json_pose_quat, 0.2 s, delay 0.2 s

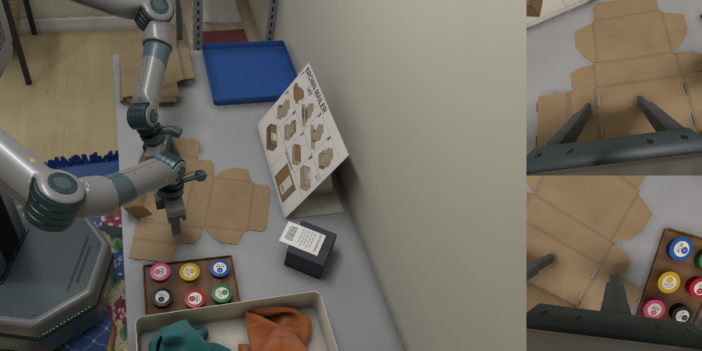R 616 -180 818, 4 -1 -100, 38 -92 2, 0. L 575 35 798, 35 0 -94, 1 -100 0, 108. Base. Camera 837 -1083 2092, 0 67 -74, 99 9 9
{"right": {"position": [0.616, -0.180, 0.818], "rotation": [0.007, 0.980, 0.196, 0.021], "gripper": 0.000}, "left": {"position": [0.575, 0.035, 0.798], "rotation": [0.001, -0.984, -0.007, -0.178], "gripper": 0.108}, "base": [0.000, 0.000, 0.000]}

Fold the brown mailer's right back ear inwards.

{"right": {"position": [0.650, -0.213, 0.799], "rotation": [0.053, 0.999, 0.002, 0.001]}, "left": {"position": [0.574, 0.036, 0.781], "rotation": [-0.002, -0.985, 0.001, -0.174]}}
